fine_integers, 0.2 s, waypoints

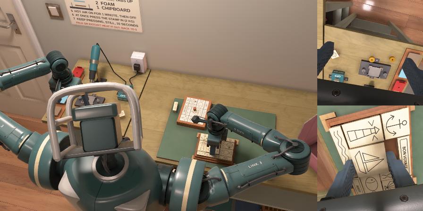R 382 -246 53, 0 0 -100, 100 1 0, 51. L 343 309 238, 0 0 -100, 0 100 0, 110. Base. Camera -354 -290 1183, 61 22 -77, 27 -96 -6
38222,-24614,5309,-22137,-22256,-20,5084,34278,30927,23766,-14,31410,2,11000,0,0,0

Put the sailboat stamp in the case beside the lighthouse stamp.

38209,-24615,5333,-22131,-22252,-19,6584,34276,30926,23766,-13,31410,2,11000,3,-16,-1
